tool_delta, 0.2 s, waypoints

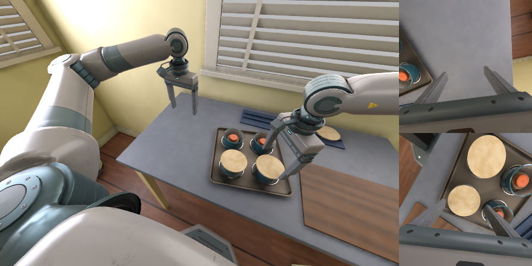R 265 412 249, 0 100 0, -12 0 99, 111. L -72 376 504, 1 100 0, -89 0 45, 103. Base. Camera 503, 0 73 68, 100 0 0

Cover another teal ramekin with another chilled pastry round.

R458530485500500499500 L500500500 B500500500
